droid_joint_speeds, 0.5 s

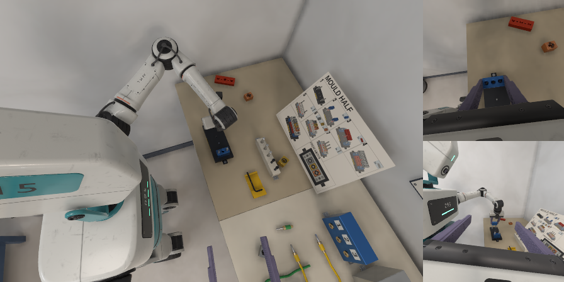R joints 27 35 16 116 -56 90 -28, 365 -165 1208, 3 100 -7, 100 -4 -8, 128. L joints 109 48 -115 112 -92 103 158, 407 337 966, -6 48 -88, 99 13 0, 58. Torso joints 373. Base. Camera 300 -126 1780, 9 41 -91, 98 -19 1

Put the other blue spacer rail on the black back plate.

[0.00, 0.00, 0.00, 0.00, 0.00, 0.00, 0.00, 0.00, -0.05, -0.01, -0.02, -0.01, -0.04, -0.04, 0.02, 0.65, 0.000, 0.000, 0.000, 0.000]
